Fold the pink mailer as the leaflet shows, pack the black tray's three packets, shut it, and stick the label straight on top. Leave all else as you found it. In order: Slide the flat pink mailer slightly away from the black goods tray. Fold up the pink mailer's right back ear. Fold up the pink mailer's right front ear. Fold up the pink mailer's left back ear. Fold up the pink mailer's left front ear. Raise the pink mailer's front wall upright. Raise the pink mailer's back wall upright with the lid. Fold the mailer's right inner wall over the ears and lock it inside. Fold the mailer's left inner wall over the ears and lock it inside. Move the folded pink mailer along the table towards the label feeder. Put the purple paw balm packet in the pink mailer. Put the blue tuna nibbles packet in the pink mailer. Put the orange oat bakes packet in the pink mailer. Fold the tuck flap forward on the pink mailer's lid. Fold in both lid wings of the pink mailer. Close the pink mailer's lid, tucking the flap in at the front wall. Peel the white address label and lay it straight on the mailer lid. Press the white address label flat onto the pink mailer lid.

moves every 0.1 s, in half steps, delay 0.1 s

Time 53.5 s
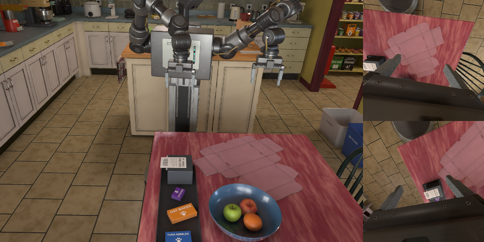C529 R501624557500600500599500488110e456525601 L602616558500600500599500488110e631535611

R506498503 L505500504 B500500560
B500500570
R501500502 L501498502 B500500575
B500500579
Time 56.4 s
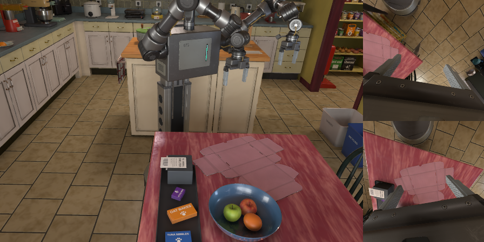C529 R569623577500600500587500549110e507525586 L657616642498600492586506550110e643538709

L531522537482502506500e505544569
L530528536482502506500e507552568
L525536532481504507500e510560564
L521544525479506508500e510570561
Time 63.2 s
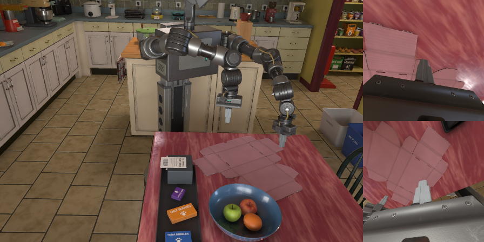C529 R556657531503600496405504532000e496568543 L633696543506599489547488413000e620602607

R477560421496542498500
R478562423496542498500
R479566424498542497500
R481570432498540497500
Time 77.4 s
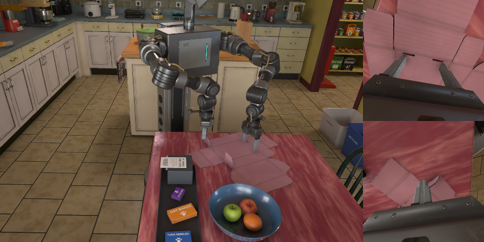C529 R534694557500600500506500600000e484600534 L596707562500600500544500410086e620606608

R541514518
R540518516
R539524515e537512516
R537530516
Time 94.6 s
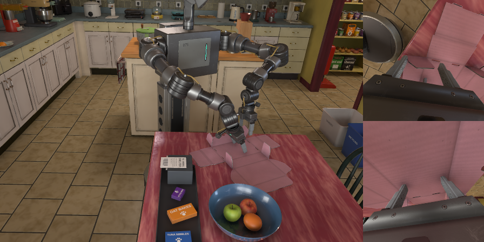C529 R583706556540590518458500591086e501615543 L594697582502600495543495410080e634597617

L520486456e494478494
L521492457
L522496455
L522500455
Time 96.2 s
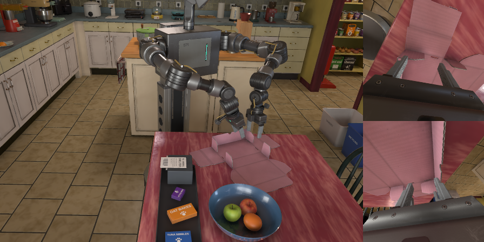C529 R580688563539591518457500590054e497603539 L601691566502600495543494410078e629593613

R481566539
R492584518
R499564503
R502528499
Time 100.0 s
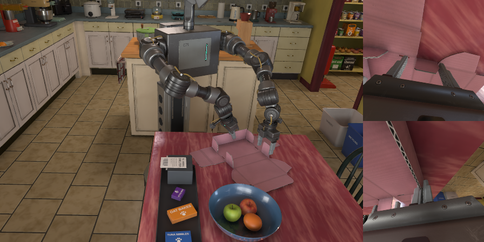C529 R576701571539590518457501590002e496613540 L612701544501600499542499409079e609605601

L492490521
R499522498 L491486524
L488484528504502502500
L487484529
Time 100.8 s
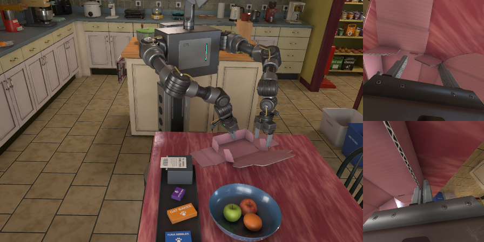C529 R576701572538590519456500590002e496613540 L608693551501600497542497409079e619598606

L482502541
L484508540
L484512537506500503500
L487516533
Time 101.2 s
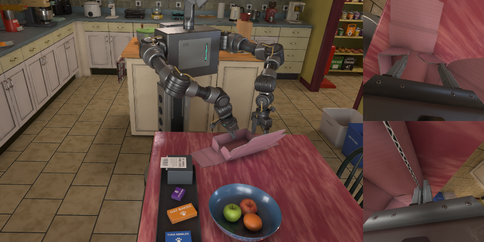C529 R576701572538590519456500590002e496613540 L605691558501600497542497409078e626596610

L489518529
L492520526
L493522523506500503492
L496522514
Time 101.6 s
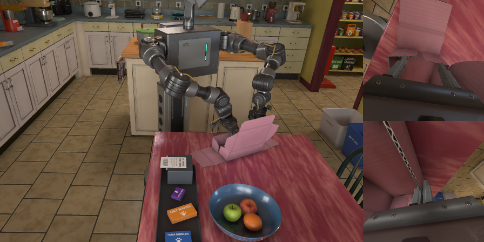C529 R576701572539590519456500590002e496613540 L603692563501600497542497409078e627596612

L500524507
L501524502
R501522495498502501531 L503524498
L503526498
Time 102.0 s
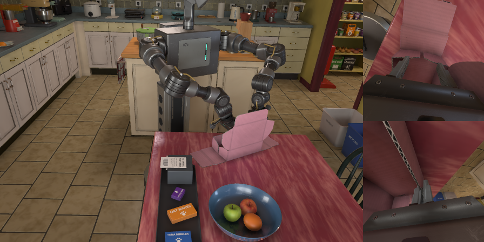C529 R576701572538590519456500590002e497613540 L602692564501600499542498409070e628597612

hold
hold
hold
hold
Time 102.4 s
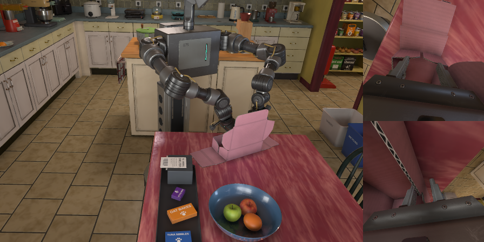C529 R576704572538591518457500590033e497615541 L602692564501600498542498409070e628596612

R502496496
R504456495
R503416494500500500490
R492404486497496502500
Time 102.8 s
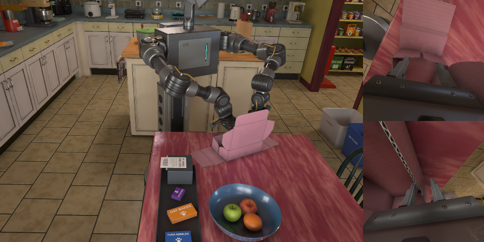C529 R576698572538591518457501590033e497613540 L602692564502600498542497409070e628596612

R474426478492488507500e487424486
R457460465487476510500
R443488454482468513500
R436504449479466512500
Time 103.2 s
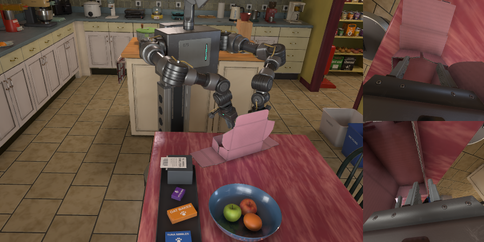C529 R570685567533593515448505585023e494599537 L602692564501600498542497409070e628597612

R433506449479466512500
R433506449479464512500
R433506449480464514500e478464494
R436504449480466514500
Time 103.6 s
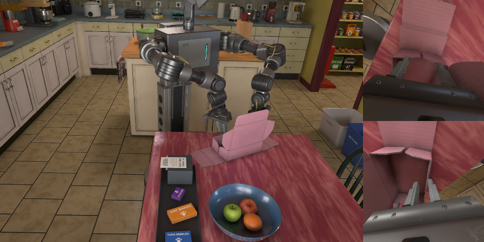C529 R556685558523597508428512569023e489593535 L602692564502600498542497409070e628597612

R438504448479466512500
R438504448479466512500
R434504446479464512500
R435504448479464512500
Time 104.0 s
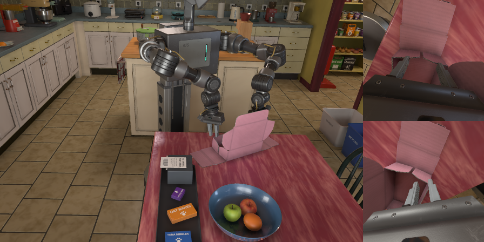C529 R543686548515599498414514548023e484587534 L602692564502600498542497409070e628597612

R437504447479466512500e472474496
R438504448480466514500e475476496
R437502447480466514500
R437504447479466512500e458502492
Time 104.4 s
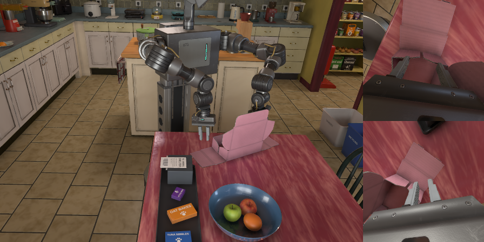C529 R531686539509599487404512525023e478582533 L602692564501600498542497409070e628596612

R437504447479466512500e448508491
R437504447479464512500
R440508449479464512500e448508494
R451532457480468514500e465536492
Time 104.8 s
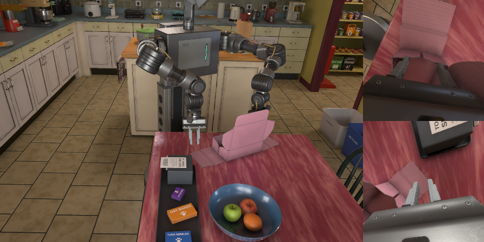C529 R518686529506597475400506500023e469583531 L602692564502600498542497409069e628597612

R466556469483472515500
R483550482490482511500
R497524490
hold
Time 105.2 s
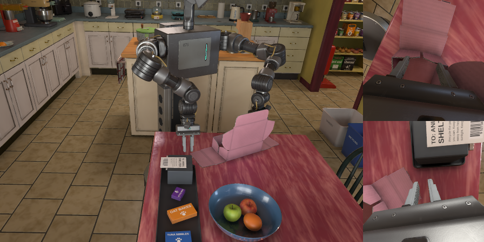C529 R511693524504594466401498483023e464590530 L602692564502600498542497409069e628596612

hold
R502502496500500500500
hold
R509528495500498500500e498534497
R519570493500496500500e501574497
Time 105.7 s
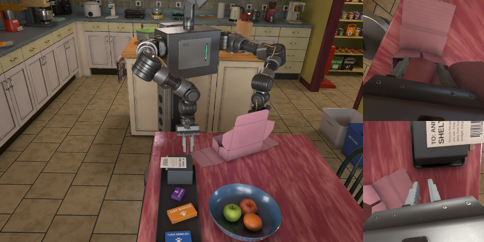C529 R511693524504594466402498483023e464590530 L602692564502600498542497409070e628596612

R519590493502494499500e506582503
R518570494e509556504
R515534498500498500500
R516514504
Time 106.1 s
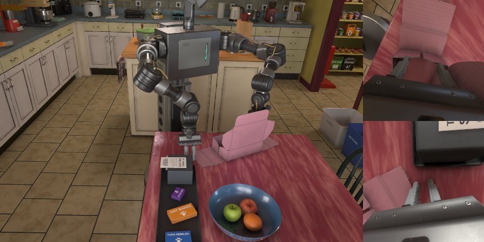C529 R514707523506594466402498480023e465602530 L602692564502600498542497409070e628596612

R516504504
R515506503
R510504501502500499500
R509500499502500496500
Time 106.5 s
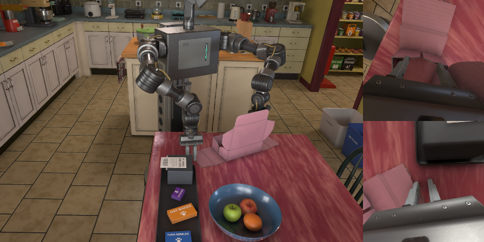C529 R516707524505594466402498480023e468604531 L602692564502600498542497409069e628596612

R509494499503500494500
R509486499503500489500
R512480500503500482500
R515474503506500471500
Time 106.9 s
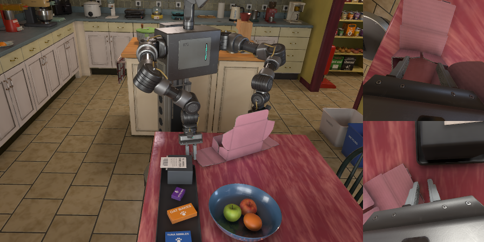C529 R516705525509594467402503480022e465603530 L602692564502600498542497409069e628596612

R522474506508500463500
R530478508509498460500
R537486511508498458500
R543488514509498456500
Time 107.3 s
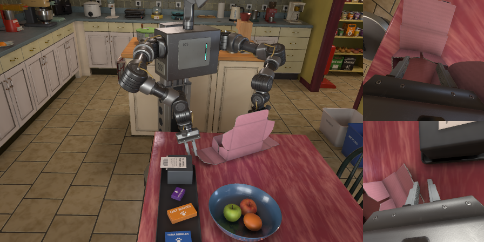C529 R518701526530591471405525481022e450603530 L602692564502600498542497409069e628596612

R544488516508498458500
R547478517508496463500
R544468516507492468500e467510510
R546458515507488473500
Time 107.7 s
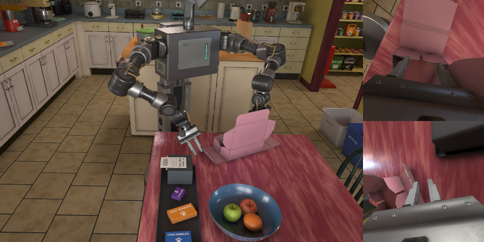C529 R526697529553582476415549481023e436609533 L603693564502600498542498409069e628596612

R549458516506486478511
R553462520506484483500
R553474520504482486525
R556486521504480491500
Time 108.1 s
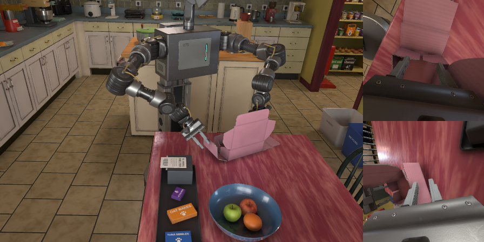C529 R535688533565574485425561476035e433608533 L603693564501600499542498409070e628597612

R559496521503480494518
R560506520502480499500
R567516519497486499500
R575526514492498498500e575524493
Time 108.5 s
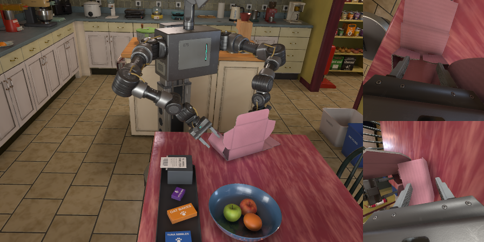C529 R546687538570572495431565467060e440609532 L603693564502600499542498409069e628596612

R566526506491508496500
R539516500
R513508495
hold
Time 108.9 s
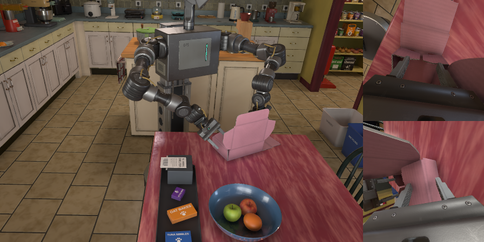C529 R556690540571570490432565466060e451613531 L603693564501600499542498409069e628597612

hold
R511504487490506506500
R521504481481510511500
R527506479474510520500
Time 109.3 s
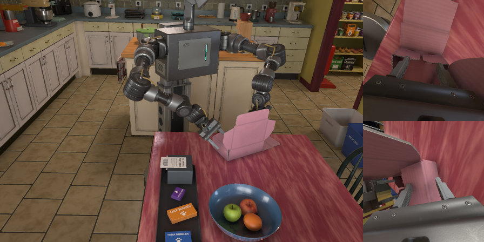C529 R557690539570570486430562465060e452614531 L603693564502600499542498409069e628597612

R522510482473510525500 L498524501
R518512480471508531500
R514516480471508533497
R510518485475504536500
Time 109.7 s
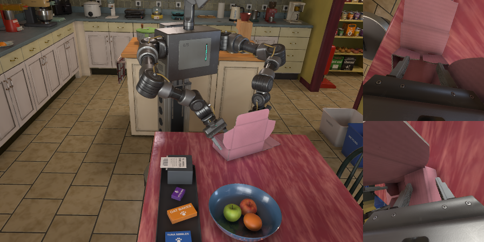C529 R561691536557576469420543459060e467610531 L603693564502600499542498409069e628597612

R505522493478502538500
R500524493479502540496e612480530
R499526494481502539491
R496526493483500538500
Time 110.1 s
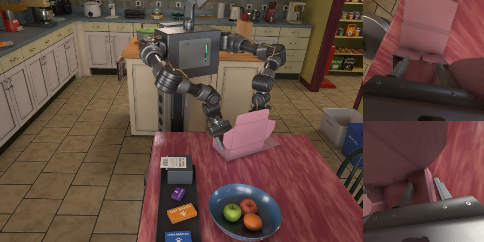C529 R561695535537581456412516455048e487606535 L603693564501600499542498409069e628597612

R492528493484500537492
R485526490485502534500
R481522488488502530500
R488514491491500519500
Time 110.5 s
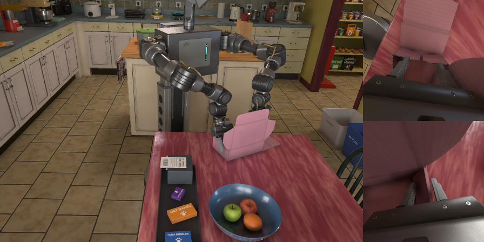C529 R560699534519582446411491455041e503606542 L603693564501600499542498409069e628596612

R496508493496500509500
hold
R500504496501500502460
hold
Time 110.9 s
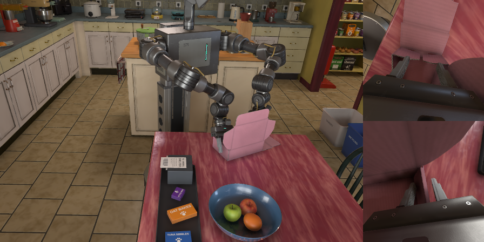C529 R558699533514582444412485456041e507607545 L603693564501600499542498409069e628597612

hold
hold
hold
R501506497
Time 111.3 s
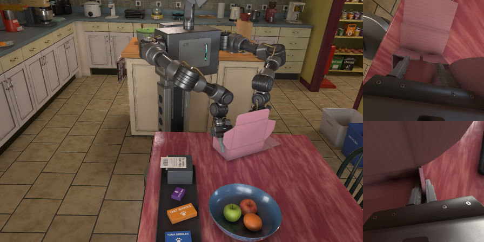C529 R558699533515582445412486455012e507607545 L603693564502600499542498409069e628596612

R501506497499502503500
R497504495501502497500
R492504493504500491500
R490504492506500487500
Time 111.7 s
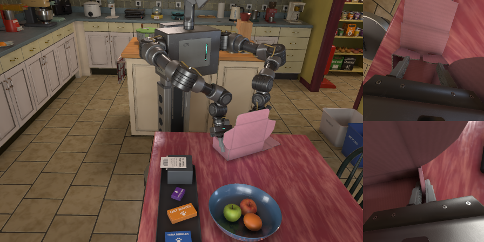C529 R558699534519582446411491455010e504607543 L603693564501600499542498409069e628596612

R489506490509500488500
R492504491505500493500
hold
hold
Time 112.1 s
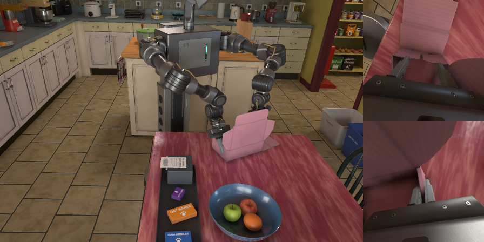C529 R558700533526583450411501455008e496607539 L602692563500600498542498409069e628596612

hold
hold
R495504496502500499507
R495510496
R495516496
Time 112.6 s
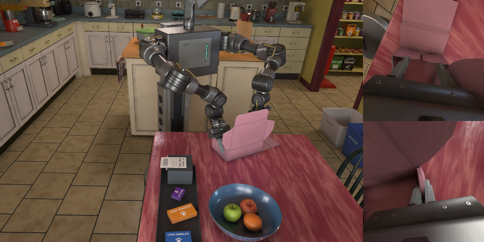C529 R558700533525583450410500455008e497607539 L602693563500600498541498409069e628597612

R495522496
R495526496
R495532496503498501507
R495534496
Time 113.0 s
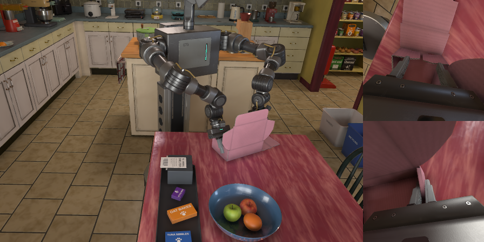C529 R558700533526582449410500456009e497608539 L602692563500600498542498409069e628597612

R495530496
R495528496
R495528496
R497530495
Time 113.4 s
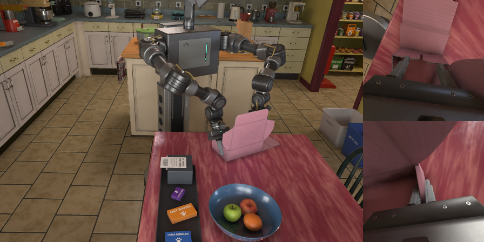C529 R558703533525583450410500456009e497610540 L602693563500600498542498409069e628597612

R497532495
R497532495
hold
R496528493496498498507
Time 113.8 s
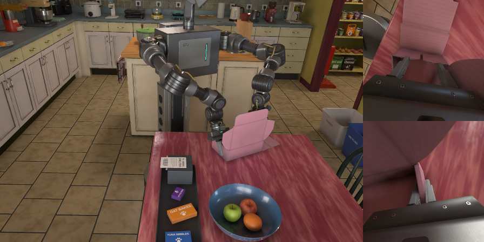C529 R557704533525584451410501456010e496611540 L602693563500600498542498409069e627597612

hold
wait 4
R501520495496498498490 L501498509504496500500
R504514495 L499476514504496500460
R505512497 L512468516502508496460
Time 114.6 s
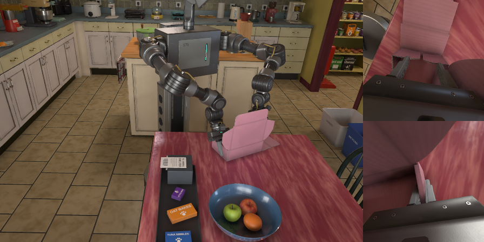C529 R557704533524584452410501456009e496611539 L602692564501600499542499409070e628596612

L529474518500524493460
R504512495 L543488521499536491461e523470519
L545498522498538489500
L545502522498538489500
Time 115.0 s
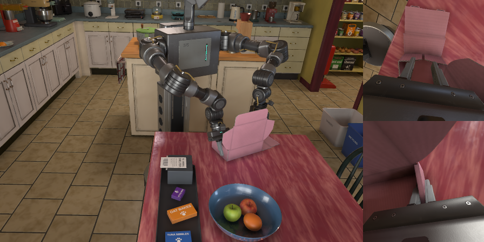C529 R558704533525584452411500455009e496610540 L606687568504600499530498405034e631591615

L544504520498540489500
L544504520498540489500
L546502519498538489500
L544502520498538489500
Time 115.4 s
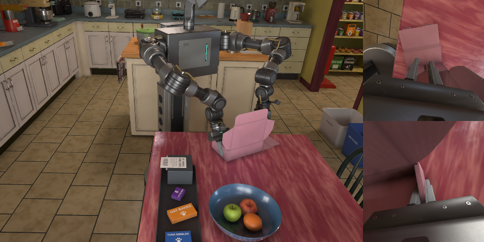C529 R558704533525584452411500455009e496610539 L614687572511599495504495400024e636588619

L544502520498538489500
L543504519498538489500
L544502520498538489500
L543502519498538489500
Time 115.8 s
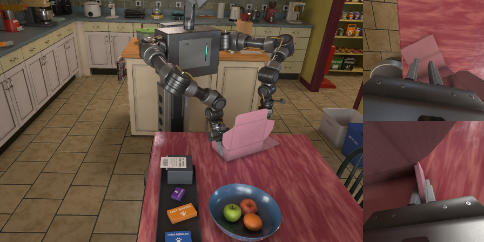C529 R558704533525584452411500455009e496610539 L623687577516598490478494403024e641586625

L543502519498538489500e532504539
L543504519498538489500e534510543
L544504520498538489500e532504544
L544502520498538489500e531500545
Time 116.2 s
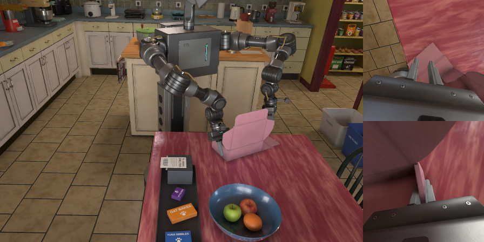C529 R558704533525584452411500455009e496610539 L631687581520597485453496412024e647586632

L541506518498538489500e531512545
L534528515500538488500e529536541
L525548511498534489500e521542532
L515542505499522491500e509532516
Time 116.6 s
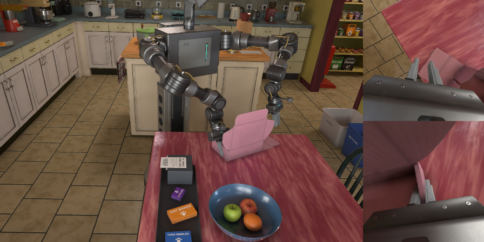C529 R558704533525584452411500455009e496610540 L639688585523595478432499427024e653588641

L507518500
hold
hold
hold
